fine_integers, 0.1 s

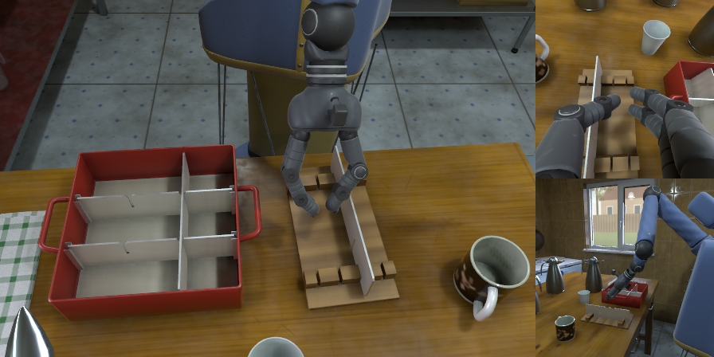R 557 167 119, 62 16 -77, 31 -95 4, 13, tips 0 -18 176, 15 17 178, -15 17 178. Camera 961 178 714, -57 -14 -81, -25 97 1
55735,16705,11896,-28583,-4721,-10407,1261,0,-1824,17628,1517,1676,17799,-1517,1699,17823

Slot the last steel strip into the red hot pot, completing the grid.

54526,20858,11160,-28390,-4856,-10439,1254,0,-1836,17627,1517,1602,17798,-1517,1630,17823
